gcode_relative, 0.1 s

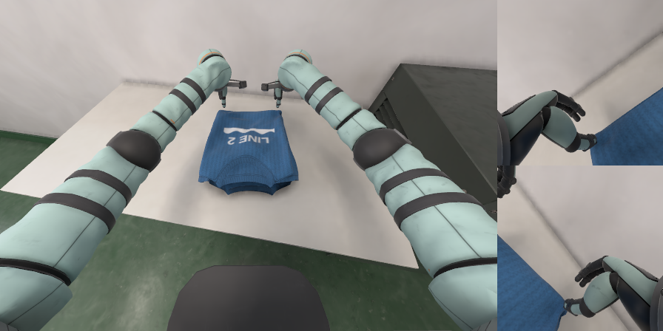R 738 -113 128, 8 0 -100, 100 -1 8, 33, tips 13 17 104, 18 62 105, 4 62 105. L 740 96 129, 8 1 -100, -98 -17 -9, 34, tips 13 -16 104, 18 -62 105, 3 -62 105. Base. Head 0 45. Camera 166 0 512, 57 0 -82, 0 -100 0

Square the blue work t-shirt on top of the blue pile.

T1 G91 G1 X-1.4 Y0.0 Z3.6 A0.0 B-0.4 C0.0 S33.5
T2 G91 G1 X-0.7 Y0.1 Z3.9 A0.0 B-0.2 C0.0 S34.5
